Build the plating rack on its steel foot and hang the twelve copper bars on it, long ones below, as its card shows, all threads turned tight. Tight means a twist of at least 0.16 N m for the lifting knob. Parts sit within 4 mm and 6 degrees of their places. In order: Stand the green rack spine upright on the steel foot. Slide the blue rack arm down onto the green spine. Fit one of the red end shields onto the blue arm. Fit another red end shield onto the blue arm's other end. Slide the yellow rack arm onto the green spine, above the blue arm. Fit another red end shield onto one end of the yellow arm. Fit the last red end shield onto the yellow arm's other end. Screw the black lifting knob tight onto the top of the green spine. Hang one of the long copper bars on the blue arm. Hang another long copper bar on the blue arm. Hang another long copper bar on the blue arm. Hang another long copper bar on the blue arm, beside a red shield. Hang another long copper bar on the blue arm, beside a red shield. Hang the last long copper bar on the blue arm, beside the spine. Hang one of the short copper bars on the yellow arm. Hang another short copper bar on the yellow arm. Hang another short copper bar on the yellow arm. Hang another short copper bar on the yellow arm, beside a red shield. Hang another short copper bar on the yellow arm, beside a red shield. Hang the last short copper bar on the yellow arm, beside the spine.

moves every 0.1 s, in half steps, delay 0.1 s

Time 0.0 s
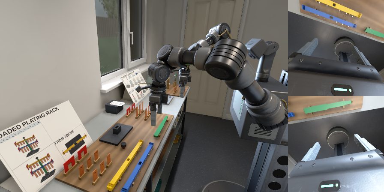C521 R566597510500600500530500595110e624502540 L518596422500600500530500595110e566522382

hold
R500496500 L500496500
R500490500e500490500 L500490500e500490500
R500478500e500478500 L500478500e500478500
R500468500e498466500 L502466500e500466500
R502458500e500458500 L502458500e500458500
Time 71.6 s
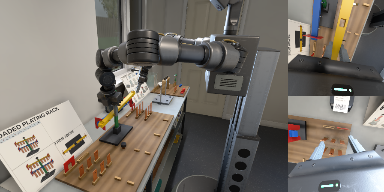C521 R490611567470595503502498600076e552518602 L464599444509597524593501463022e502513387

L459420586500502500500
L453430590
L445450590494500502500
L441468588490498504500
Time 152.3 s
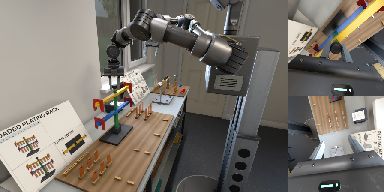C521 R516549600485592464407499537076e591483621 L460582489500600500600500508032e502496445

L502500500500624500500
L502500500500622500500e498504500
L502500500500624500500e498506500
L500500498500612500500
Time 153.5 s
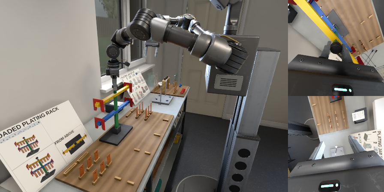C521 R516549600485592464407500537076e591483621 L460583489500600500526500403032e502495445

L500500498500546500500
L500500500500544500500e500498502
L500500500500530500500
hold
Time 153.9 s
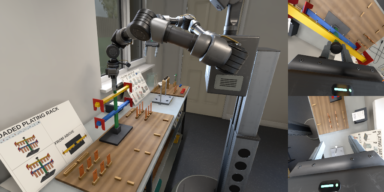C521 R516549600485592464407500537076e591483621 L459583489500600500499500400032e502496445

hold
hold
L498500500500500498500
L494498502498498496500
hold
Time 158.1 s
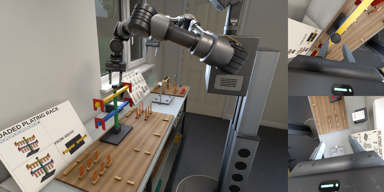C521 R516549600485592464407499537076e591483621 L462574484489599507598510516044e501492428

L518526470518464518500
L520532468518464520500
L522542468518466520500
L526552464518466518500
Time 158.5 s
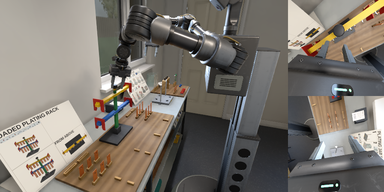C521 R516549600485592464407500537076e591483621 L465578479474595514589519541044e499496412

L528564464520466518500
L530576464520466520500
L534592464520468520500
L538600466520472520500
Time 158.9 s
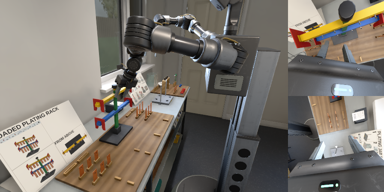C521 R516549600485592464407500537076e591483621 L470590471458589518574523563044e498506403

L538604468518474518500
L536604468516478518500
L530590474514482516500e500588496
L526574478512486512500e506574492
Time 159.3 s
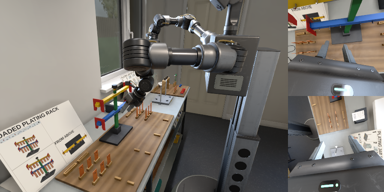C521 R516549600485592464407500537076e591483621 L477610465444580519559522578044e496524400

L520554486508490508500
L512536490506494506500
L506518496
hold
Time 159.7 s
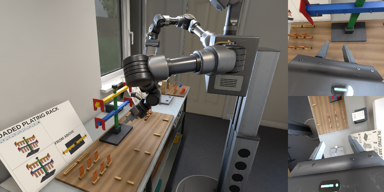C521 R516549600485592464407500537076e591483621 L481622462437575520551521584044e497536399

L500500500500500500500
hold
hold
B500500503
B500500510
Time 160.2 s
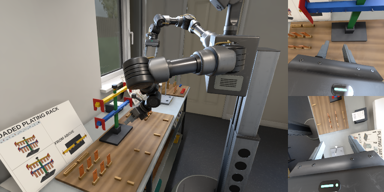C521 R516549600485592464407500537076e591483621 L481623462437575520550521584044e498537398

B500500522
R498500496 L500500496 B500500534
B500500544
B500500553
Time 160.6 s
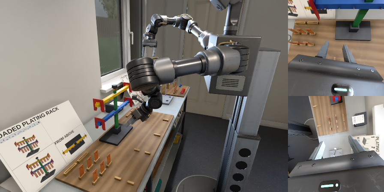C521 R509549594487592463405499532076e582483619 L482623454435575516545521587044e503537391

R498498496 B500500561
L502500498 B500500568
L502500498500498500500 B500500574
L502500498 B500500578
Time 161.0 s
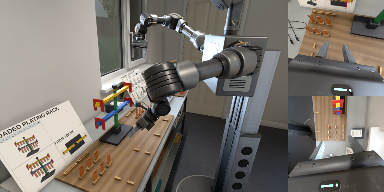C521 R490549571494592462401500515076e558483609 L489623428434575504530521593044e520537370

B500500579
B500500579
B500500577
L502498500 B500500574
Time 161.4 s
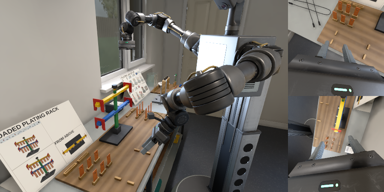C521 R472549536503592462400500491076e529483590 L504623398435575488506521598044e548537349

B500500570
B500500564
B500500556
L500500502 B500500546
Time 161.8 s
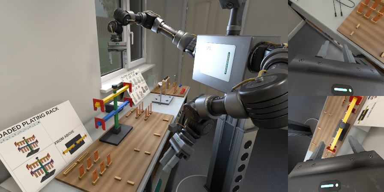C521 R464549503511592463405500470076e508483567 L524623374439575475486521597044e576537336

B500500535
R500500506 L498498504 B500500525
B500500513
R500500506 L496500502500502500500 B497500504
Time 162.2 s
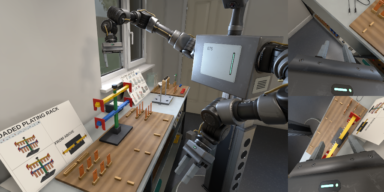C521 R462549485515592465408500460076e499483554 L536623364442575468475520595044e592537331

L498500502 B487500500
B472500499
B458500499
B448500499
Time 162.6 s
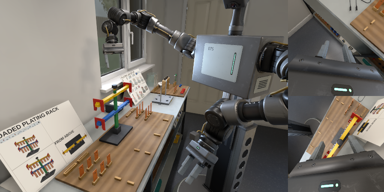C521 R465550486516592465409500459076e503483556 L540624365442575469475520595044e599537334

B442500500
B439500500
B440500500
B445500500
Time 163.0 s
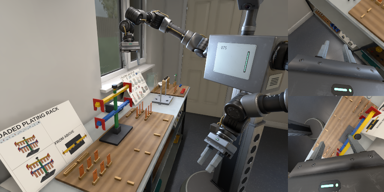C521 R489548499515592465409499459076e524483567 L563622378441575468475521595044e620537345

B455500500
B467500500
B481500500
B493500498
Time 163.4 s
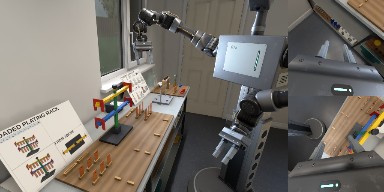C521 R506548509515592464409499459076e542483577 L581622387441574468475521595044e637537354

B500500491
B501500481
L498500502 B501500469
L502496506 B500500459
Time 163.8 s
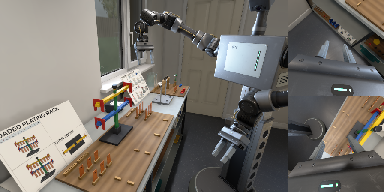C521 R506549512515592465408500462076e545483581 L578623389441575470478520595044e635537356

R506496510 B500500449
B500500441
R498502502 L498500502 B500500434
B500500427
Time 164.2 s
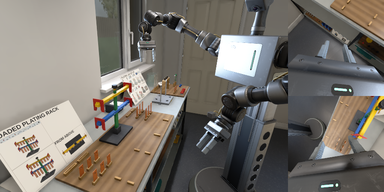C521 R510548537509592463403499475076e558483598 L563623405437575479491520597044e614537363

R500500502 B500500425
R504498504 L500498502 B500500421
B500500419
B500500419
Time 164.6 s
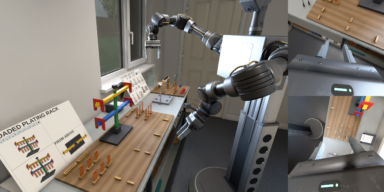C521 R521549571501592462400500497076e582483621 L544623431434575493513520597044e584537379

B500500422
B500500424
L502500498 B500500429
B500500435
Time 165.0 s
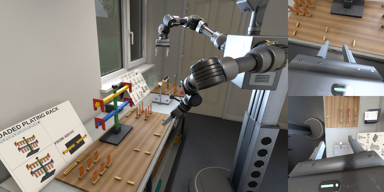C521 R542549604492592462402500521076e612483638 L530623462434575509536520591044e557537402

B500500442
B500500451
R498500496 B500500461
L500500496 B500500471
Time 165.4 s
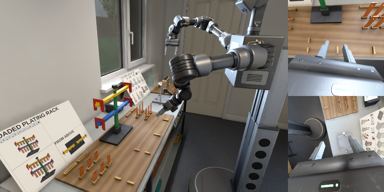C521 R562549625485592464407499538076e637483646 L526623488437575520551521584044e542537424

R496498496 B500500482
L500500496
R498500496 L500500496
hold
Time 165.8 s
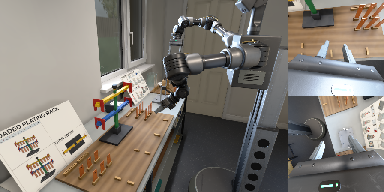C521 R569549631483592465410499543076e645483648 L525623496438575524556521580044e537537431

hold
hold
hold
L500504516502500502496
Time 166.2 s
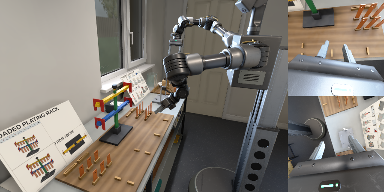C521 R569549631483592466410500543076e645483648 L525623495438575524556520580044e537537431

L498508534
L496516562506498504500
L495520588508496506500
L495526606512494506500e507558584
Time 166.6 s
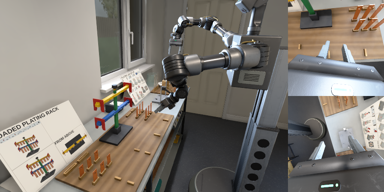C521 R569549630483592466410499543076e645483648 L525624501437574525555520581040e537540436

L497528610514492508500e513566580
L497530610516490508500e521576568
L499528608518490508500e523560572
L499528602520488508500e523544578
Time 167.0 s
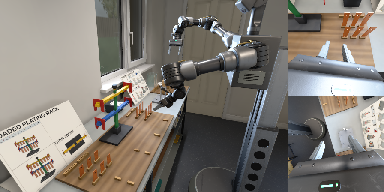C521 R569549631483592465410500543076e645483648 L524630522432568528550515585040e539552452

L501526598520486508500e521530584
L503524584520488506500e523526568
L503520570518488506500e520526552
L502514546514492504500e518520534
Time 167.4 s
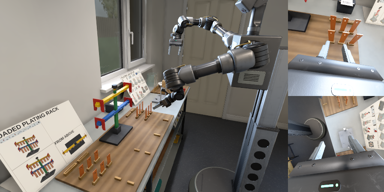C521 R569549631483592466410499543076e645483648 L523635541427561530542506591040e543560467

L502508528510494504500
L500502512
L500502506
hold
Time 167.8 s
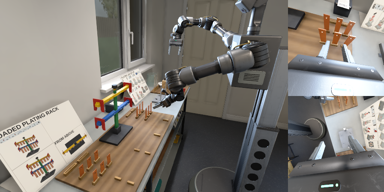C521 R569549631483592466410499543076e645483648 L524637548424557530537500593040e546563473

hold
hold
hold
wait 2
L486510506
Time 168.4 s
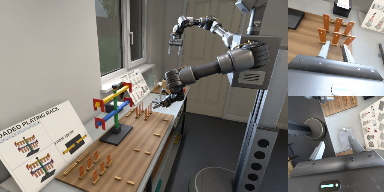C521 R569549631483592465410500543076e645483648 L523638549424557531537500593040e546563473

L470520512
L456528516
L454532518
L460528514
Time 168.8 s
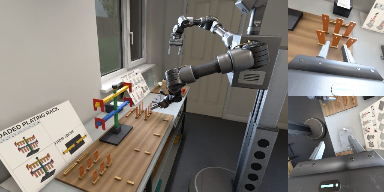C521 R569549631483592466410499543076e645483648 L519641551424557530537500593040e547562476

L474520510500500500500e508502522
L486510504
hold
L500500500
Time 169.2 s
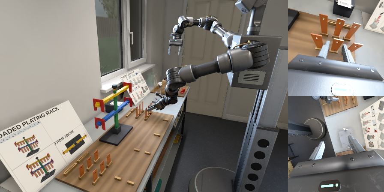C521 R569549631483592465410500543076e645483648 L512645553424557530537500593040e548562480

hold
hold
L500500500500500500460
hold
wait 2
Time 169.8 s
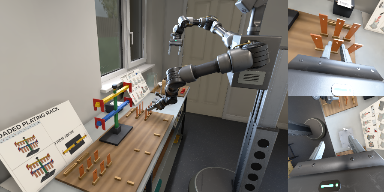C521 R569549631483592465410500543076e645483648 L512645553424557530537500593025e548562480

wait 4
L500484500
L500464498
L498440482498500496500
L494430460496500490500e470468440
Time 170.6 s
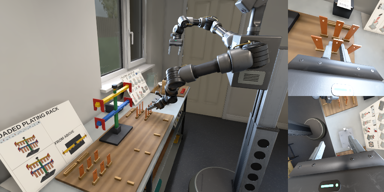C521 R569549631483592465410500543076e645483648 L512643553424557530537500593024e547561479

L485446428494500482500e467468418
L477476402492500478500e469470404
L467492386490498476500e473470398
L461492386490500478500e479466400
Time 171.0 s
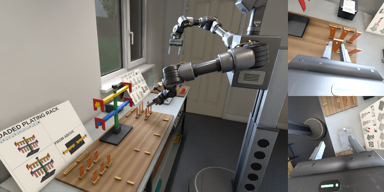C521 R569549631483592465410500543076e645483648 L510633541430566528537500593024e541555464

L453490390492500480500e485462406
L447488392494500484500e489460406
L443486398496500486500e495462412
L437484400496500488500e499464416
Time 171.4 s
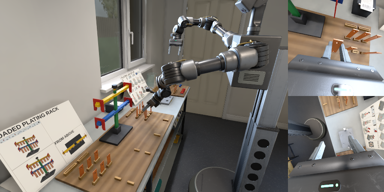C521 R569549631483592465410500543076e645483648 L502631520439576524537500593024e538548445

L431480405496500492500e503468424
L429478409498500494500e507474432
L427478411498500496500e508472440
L423476413498500496500
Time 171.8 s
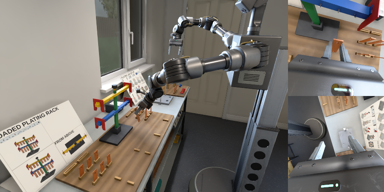C521 R569549631483592465410500543076e645483648 L489628501445580522537500593024e538542430

L427478417
L429478423500498498500
L439482434
L450484446
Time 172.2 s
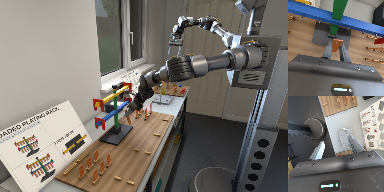C521 R569549631483592465410500543076e645483648 L475624484446582522537500593024e540538421

L466488462498500500500
L478492474e500492498
L488494488e498490502
hold
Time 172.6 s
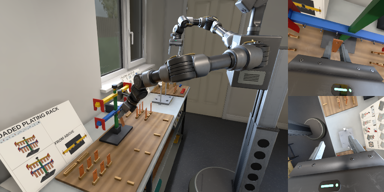C521 R569549631483592466410500543076e645483648 L467621476447582521537500593024e540536418

hold
hold
hold
hold
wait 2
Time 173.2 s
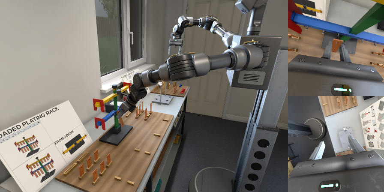C521 R569549631483592465410500543076e645483648 L466621475447582521537500593024e540536419

hold
L492504504
L482510506500502500500
L478512508
L482512506
L486508506502500504500
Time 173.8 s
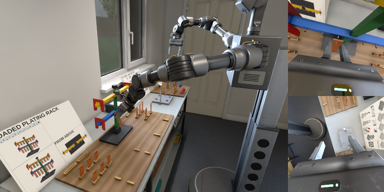C521 R569549631483592466410499543076e645483648 L464623476447582522538500593024e540537422

L490506504504500510500
L490506504508500518500
L490506504510500526500
L488502502512500528500
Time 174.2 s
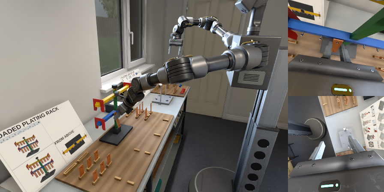C521 R569549631483592465410500543076e645483648 L461624478442578523538500593024e540540422

L492502502512500526500
L494502502508500520500
L496500502506500514500
hold
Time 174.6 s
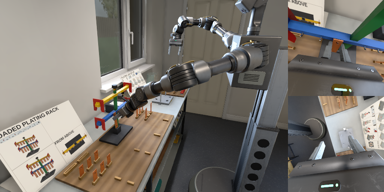C521 R569549631483592465410500543076e645483648 L459625478430566528538500593024e542545417

hold
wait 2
L502500500
L502500502
hold
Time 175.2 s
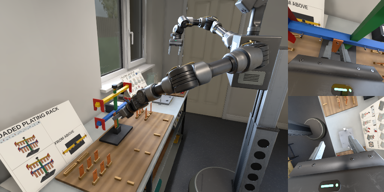C521 R569549631483592465410500543076e645483648 L459625478428563529538500593024e543546416

hold
hold
L500500500500500500510
L500500500500500500506
hold
